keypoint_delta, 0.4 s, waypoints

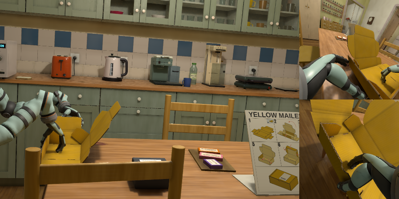R -380 434 1436, -30 94 -14, 84 34 42, 52, tips 13 9 104, 18 74 105, 4 73 105. L -350 375 1661, -2 49 -87, -100 -8 -2, 81, tips 12 10 103, 18 -90 104, 3 -90 105. Base. Camera 460, 1 14 99, 100 -8 0

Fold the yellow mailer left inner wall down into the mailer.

R501515499490492493496501496t499501500i500502501m500501501 L570522489476466500468507493t501500500i500501501m500500500 B500500500
